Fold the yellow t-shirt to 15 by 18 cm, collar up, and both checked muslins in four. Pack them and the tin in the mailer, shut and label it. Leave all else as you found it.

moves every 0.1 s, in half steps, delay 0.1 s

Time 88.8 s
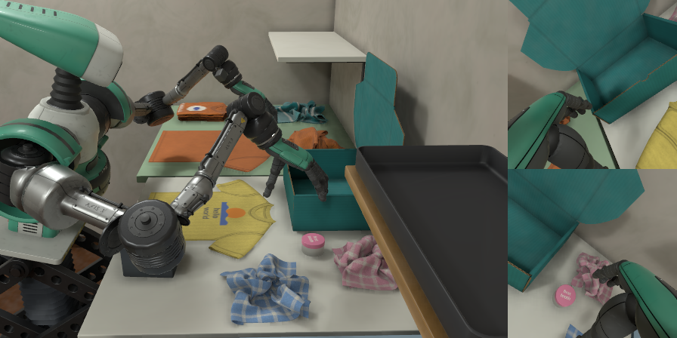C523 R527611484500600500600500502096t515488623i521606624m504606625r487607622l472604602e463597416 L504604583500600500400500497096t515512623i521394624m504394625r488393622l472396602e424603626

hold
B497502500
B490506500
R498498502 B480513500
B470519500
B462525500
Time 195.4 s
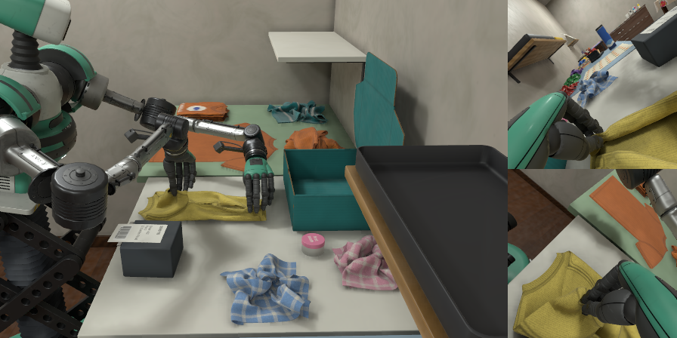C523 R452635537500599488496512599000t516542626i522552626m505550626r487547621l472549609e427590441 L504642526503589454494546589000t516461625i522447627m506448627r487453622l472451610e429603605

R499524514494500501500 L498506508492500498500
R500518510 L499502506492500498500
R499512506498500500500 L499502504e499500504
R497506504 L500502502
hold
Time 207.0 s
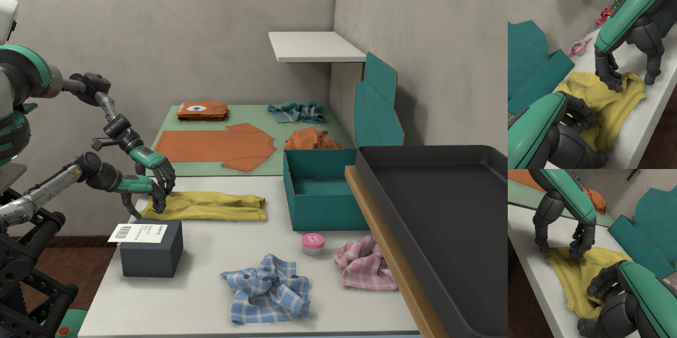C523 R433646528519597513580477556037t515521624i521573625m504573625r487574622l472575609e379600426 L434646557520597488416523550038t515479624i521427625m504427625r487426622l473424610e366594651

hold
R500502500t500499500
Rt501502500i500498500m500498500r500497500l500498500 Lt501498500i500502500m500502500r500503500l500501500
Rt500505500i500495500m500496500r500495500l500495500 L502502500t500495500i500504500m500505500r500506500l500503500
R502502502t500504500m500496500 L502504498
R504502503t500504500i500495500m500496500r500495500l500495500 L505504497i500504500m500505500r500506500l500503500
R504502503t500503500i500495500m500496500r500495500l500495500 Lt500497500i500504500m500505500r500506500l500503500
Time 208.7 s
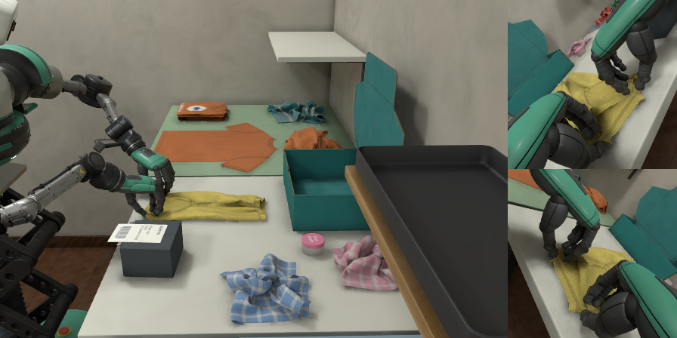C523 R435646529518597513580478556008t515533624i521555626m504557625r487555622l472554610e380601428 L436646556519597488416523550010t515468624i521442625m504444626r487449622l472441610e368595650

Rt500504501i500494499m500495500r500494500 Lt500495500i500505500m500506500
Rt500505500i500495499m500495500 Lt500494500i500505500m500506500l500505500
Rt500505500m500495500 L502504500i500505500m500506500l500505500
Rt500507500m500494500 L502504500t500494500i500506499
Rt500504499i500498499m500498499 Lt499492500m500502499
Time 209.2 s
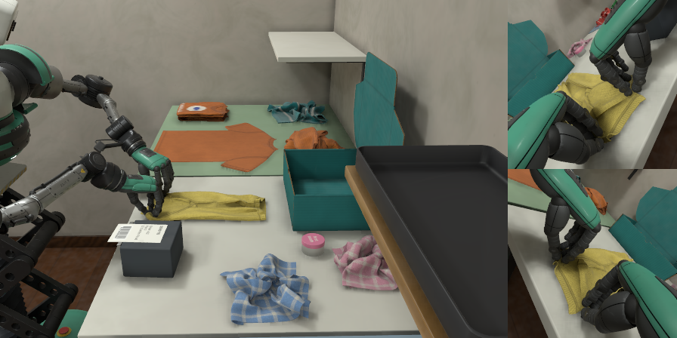C523 R435646530518597513580477556000t515536625i521550626m504551626r487548622l472549610e380601428 L437646556520597488417523550000t515463625i522448626m504450627r487453621l472449609e368595650

Rt502520493i499489496m501494497 Lt500491499
Rt504534484i498482492m501490494 Lt500488496i499506498m501505498
Rt505540478i497479489m501487493 Lt502472489i498514494m501510495
Lt504460480i497520490m502514493
Rt506539478i497480489 Lt505457477i498522488m502514492
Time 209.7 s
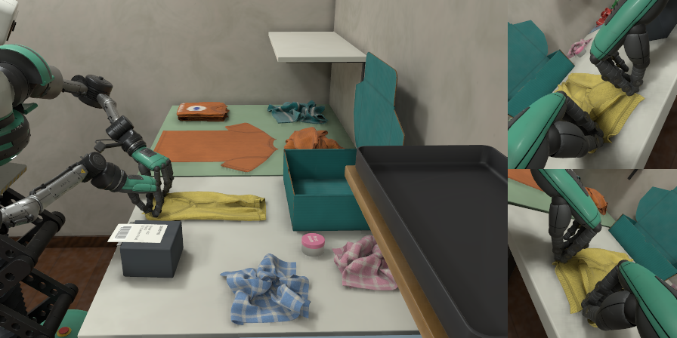C523 R435646530519597513579477556000t515540625i521547624m504551626r487547622l472549610e380601428 L437646556520597488417523550000t515459626i520452625m504450627r487453621l472451609e368595650

hold
hold
hold
R490504500499500504500 L492504500501500504500
R480504500500500508500 L482504501500500508500
R472502499500500512500 L471502501500500512500
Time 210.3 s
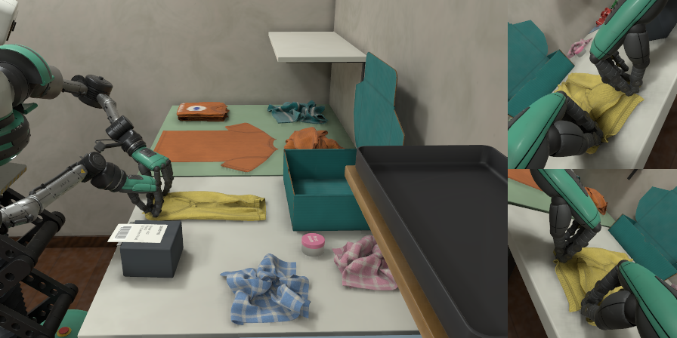C523 R435646530518597513580478556000t517540625i522548625m508552627r487547622l472549610e380601428 L436646556519597488416522550000t513456625i521451625m502450627r487453621l472451609e368595650

R466500498499500516500 L464500499501500516500
R462494499498500520500 L462496499500500520500
R464490499497500524500 L465490499499500524500
R476480499497500524500 L478480500499500524500
R490472498500500522500 L490472498500500522500
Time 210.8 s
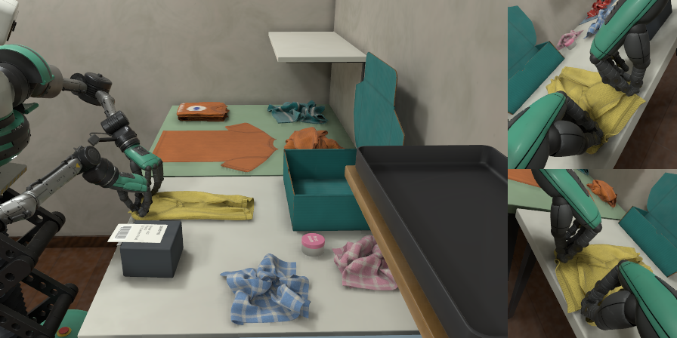C523 R426645529503599512582490556000t517540625i522548625m508552627r487547622l472549610e380600427 L427645556504599488414510550000t513455625i521451625m502450627r487453621l472451609e368593651

R502464498499500514500 L500466498499500514500
R509462498500500508500 L506462499500502508500
R513460498 L513460498e515480497
R515460499499500504500 L516460499499500504500
R518462499 L518464499499500504500
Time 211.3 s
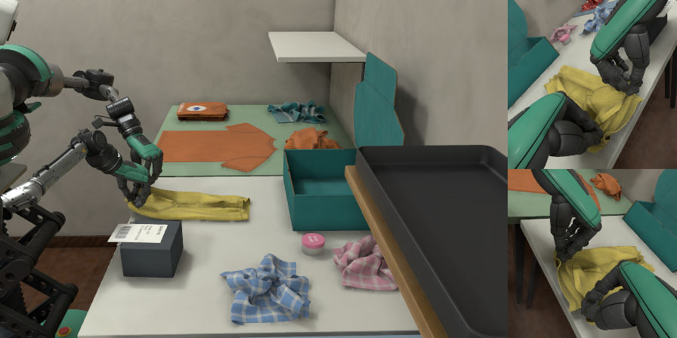C523 R425638529492599512583500556000t517540625i522548625m508552627r487547622l472549610e383596428 L427638555493599488413500550000t513455625i521451625m502450627r487453621l472451609e371589650

R520466500500500502500 L521466498
R525468499500500502500e515482505 L525468497500500502500
R527470499e517482507 L529468499
R531472498500500502500 L529472499502500502500
R531472498499500504500 L531472498502500502500
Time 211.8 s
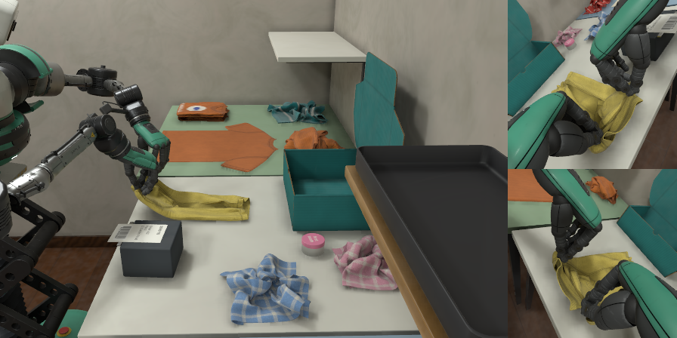C523 R432628529490599512583502556000t517540625i522548625m508552627r487547622l472549610e387591430 L433628555490599487413498550000t513455625i521451625m502450627r487453621l472451609e376586648

R533472498 L533474498500500502500
R533474498500500502500 L533476498500500502500
R533476498502500502500 L533476498500500502500
R533476498502500502500 L533476496500500502500
R535478499500500502500 L535478499500500502500
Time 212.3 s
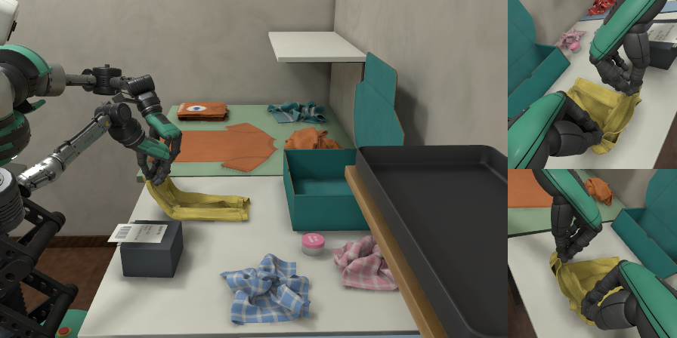C523 R439622528487598512583504556000t517540625i522548625m508552627r487547622l472549610e391589433 L440622554488598487414496550000t513455625i521451625m502450627r487453621l472451609e381585644

R535480499500500502500 L535480499500500502500
R533482498500500502500 L533482498500500502500
R529484497500500502500 L529484497500500502500e519488483
R523488498 L523488498500500502500
R516492499 L516492499
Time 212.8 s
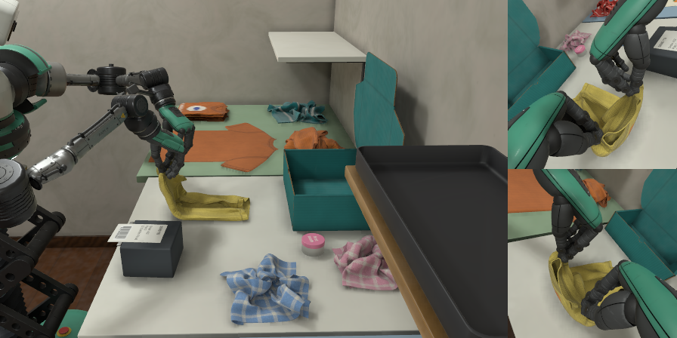C523 R449616528484598512583506556000t517540625i522548625m508552627r487547622l472549610e395587436 L450616554486598487414494550000t513455625i521451625m502450627r487453621l472451609e387583640

R508496500 L508496500
hold
hold
hold
hold
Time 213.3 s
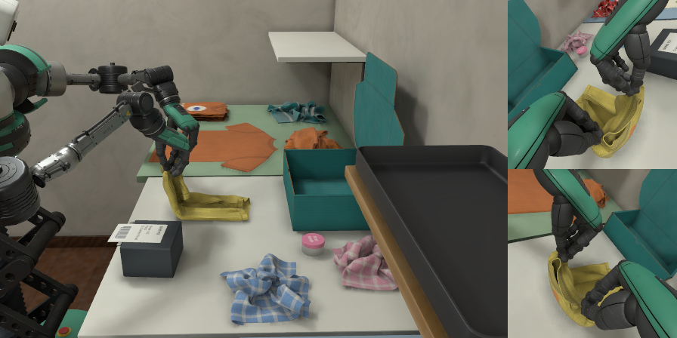C523 R451615527485598512583506556000t517540625i522548625m508552627r487547622l472549610e396586437 L452615554485598487414494550000t513455625i521451625m502450627r487453621l472451609e388583639

hold
hold
hold
hold
hold
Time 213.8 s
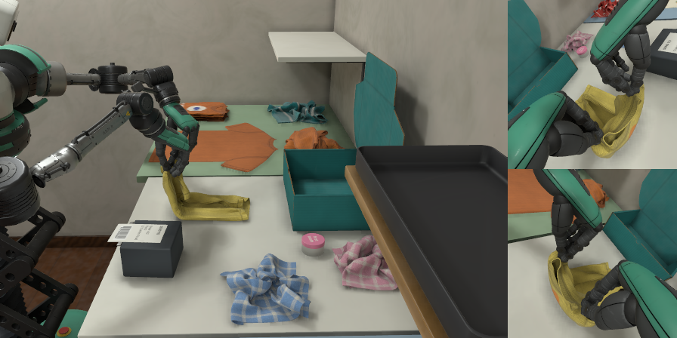C523 R451615527485598512583506556000t517540625i522548625m508552627r487547622l472549610e396586437 L452615554485598487414494550000t513455625i521451625m502450627r487453621l472451609e388583639

hold
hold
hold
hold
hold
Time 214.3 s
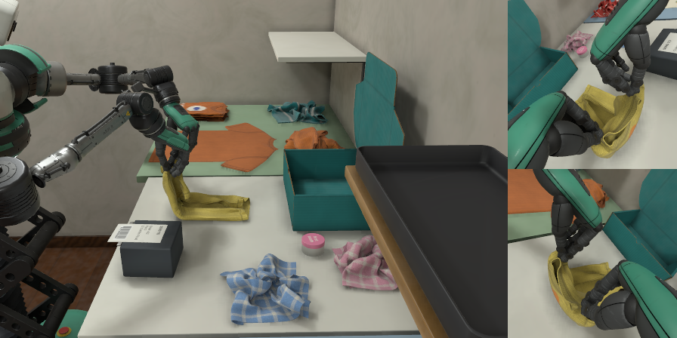C523 R451615527485598512583506556000t517540625i522548625m508552627r487547622l472549610e396586437 L452615554485598487414494550000t513455625i521451625m502450627r487453621l472451609e388583639

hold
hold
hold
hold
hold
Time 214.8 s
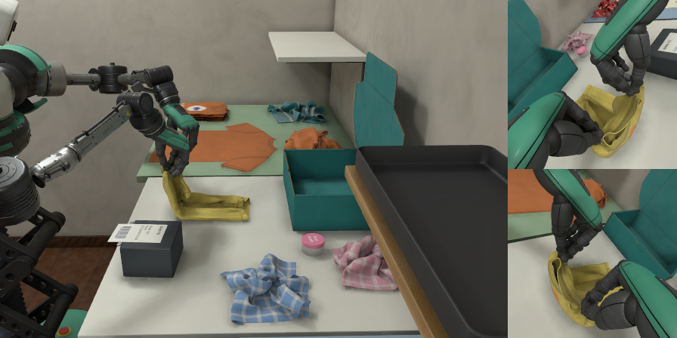C523 R451615527485598512583506556000t517540625i522548625m508552627r487547622l472549610e396586437 L452615554485598487414494550000t513455625i521451625m502450627r487453621l472451609e388583639

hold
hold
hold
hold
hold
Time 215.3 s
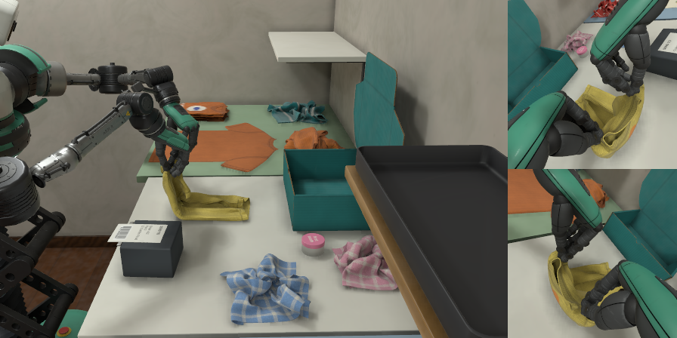C523 R451615527485598512583506556000t517540625i522548625m508552627r487547622l472549610e396586437 L452615554485598487414494550000t513455625i521451625m502450627r487453621l472451609e388583639

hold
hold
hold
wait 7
B504500500
B510500500
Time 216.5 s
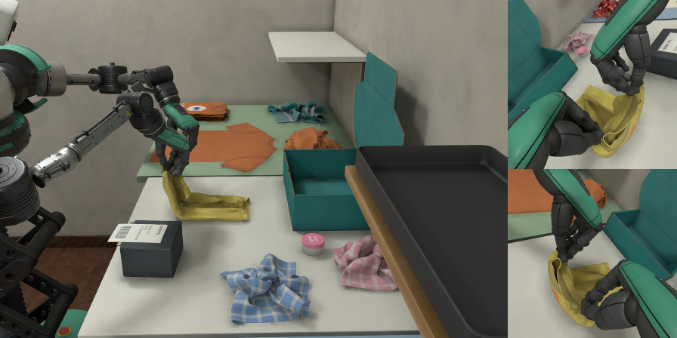C523 R451615527485598512583506556000t517540625i522548625m508552627r487547622l472549610e396586437 L452615554485598487414494550000t513455625i521451625m502450627r487453621l472451609e388583639

R502500500500500502500 B519500500
B526500500
B531500500
R504502501 B534500500
B535500500
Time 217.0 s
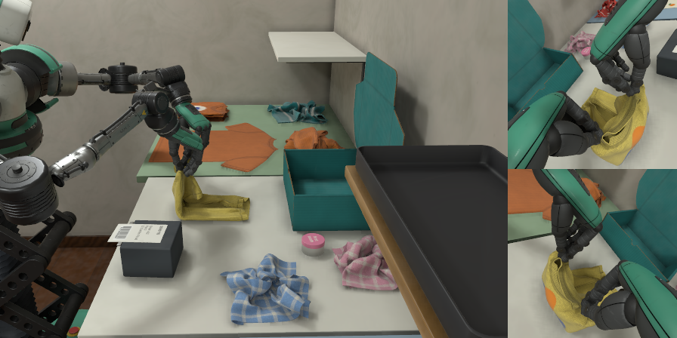C523 R461615528484598512583507556000t517540625i522548625m508552627r487547622l472549610e406586438 L463615554485598487414494550000t513455625i521451625m502450627r487453621l472451609e398583639

B533500500
B529500500
B524500500
B517500500
B509500500
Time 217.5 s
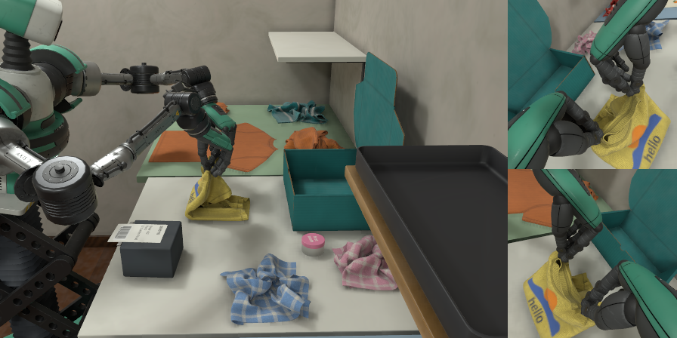C523 R478615528484598512583507556000t517540625i522548625m508552627r487547622l472549610e422586438 L479615554485598487414494550000t513455625i521451625m502450627r487453621l472451609e414583639

hold
hold
hold
hold
hold
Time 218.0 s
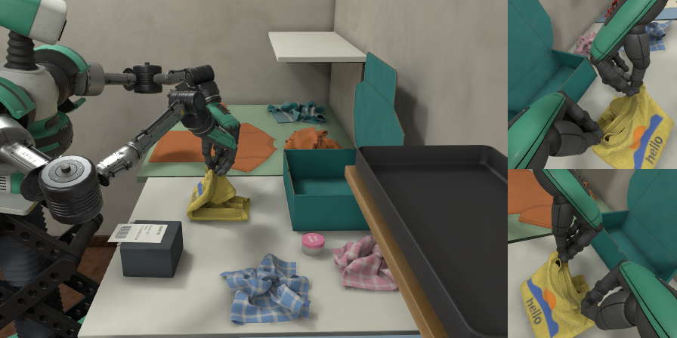C523 R479615528484598512583507556000t517540625i522548625m508552627r487547622l472549610e424586438 L481615554485598487414494550000t513455625i521451625m502450627r487453621l472451609e416583639

hold
hold
R506502499499500504500 L504502499499500504500
R515508499500500508500 L515508499500500508500
R523516498500500510500 L523516496500500512500
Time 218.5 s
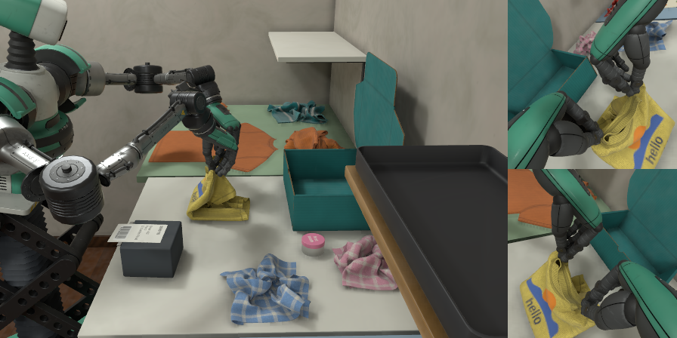C523 R480615528484598512583507556000t517540625i522548625m508552627r487547622l472549610e425586439 L481615554485598487414494550000t513455625i521451625m502450627r487453621l472451609e417583639

R529520497499500514500 L529520495499500514500
R531522498499500516500 L529524495499500514500
R529522497499500516500 L529524497501500515500
R527524497499500514500 L527524497501500516500
R527526497499500514500 L527524497499500516500
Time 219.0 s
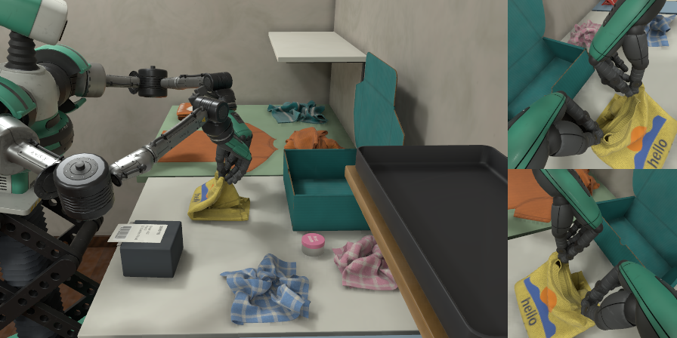C523 R487621527470595511581519556000t517540625i522548625m508552627r487547622l472549610e428588445 L488621554472595487415482550000t513455625i521451625m502450627r487453621l472451609e422584632

R525528499499500516500 L525526497499500516500
R525528499499500516500 L525528499499500514500
R525528499499500514500 L523530498499500514500
R523528498499500514500 L523530498499500514500
R520528500499500514500 L521530498501500515500
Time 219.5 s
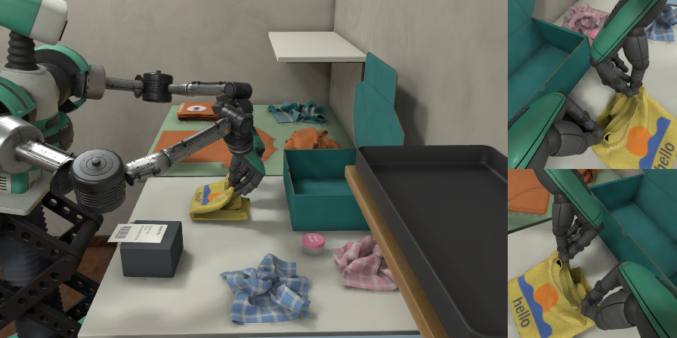C523 R492627527458590510577530556000t517540625i522548625m508552627r487547622l472549610e432589453 L493627553460590486418471550000t513455624i521451625m502450627r487453621l472451609e427586623

R520530500499500514500 L520530500502500513500
R518528499500500512500 L518528499500500512500
R516526499500500510500 L516526499500500512500
R512520500500500508500 L513520498500500508500
R508514500499500506500 L506514499499500506500
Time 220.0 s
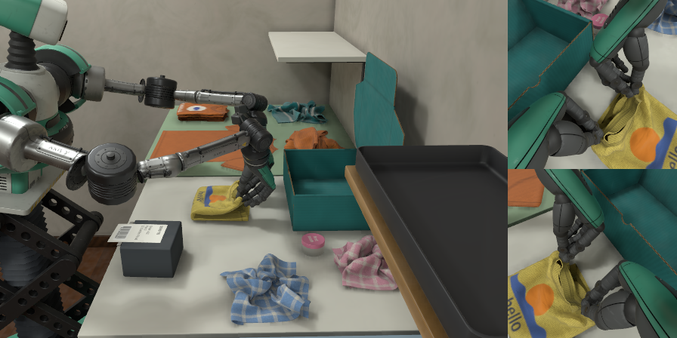C523 R497636526446584510573540556000t517540625i522548625m508552627r487547622l472549610e435589463 L499636553447584486423460551000t513454624i521451625m502450627r487453621l472451609e432587612

L502508500
hold
hold
L500498500
hold
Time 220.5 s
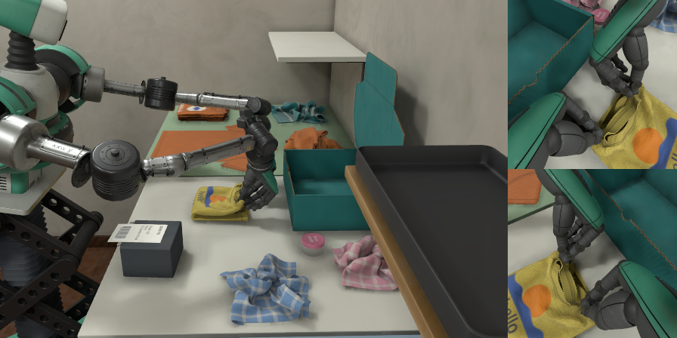C523 R498637526444582510571542556000t517540625i522548625m508552627r487547622l472549610e436589466 L499638553445582486425458551000t513454624i521451625m502450627r487453621l472451609e432588609

hold
R502502500502500502500 L502502500502500502500
R502504500501500504500 L504504501501500504500
R506508501499500506500 L506508499501500506500
R506510501498500508500 L506508499498500508500
R506510501500500508500 L506508501498500508500
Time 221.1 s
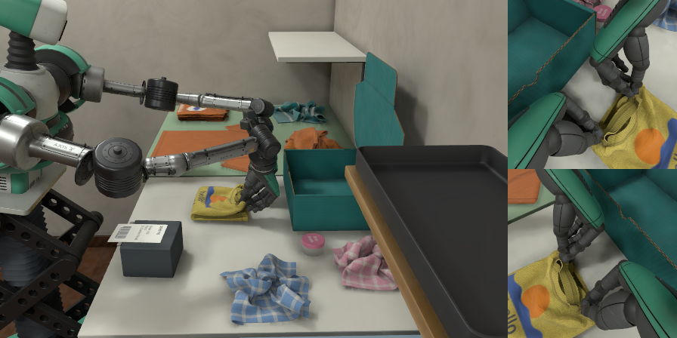C523 R499639526441580510570545556000t517540625i522548625m508552627r487547622l472549610e436589469 L500639553442580486426455550000t513454624i521451625m502450627r487453621l472451609e433587606

R506508501501500506500 L506508501501500506500
R504506501499500504500 L504506499501500504500
R502504500499500504500 L502504498499500504500
L500502500
L500500500500500500500
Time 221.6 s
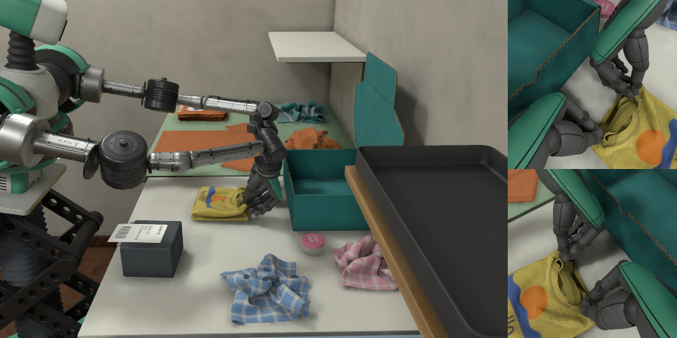C523 R500641526437577510568548556000t517540625i522548625m508552627r487547622l472549610e437587475 L501640553438577485428452551000t513454624i521451625m502450627r487453621l472451609e435586598

hold
hold
R502498498500500498500t503538479 L500500500500500498500t507463479i497522489
R504500499499500494500t502528486i498489495m496491494r500504500l500504500 L502500500501500496500t505474486i498514493m503508494r500496501l500496500
R504500501500500492500t499507496i499503499m497501497r500508500l499510500 L504500499500500492500t503497496i500499498m502496498r500489501l499491500
R504500501500500492500t498491499i499512500m498511499r499518502l500516500 L506498499500500490500t501515500i500490500m502490498r499485500l500485500
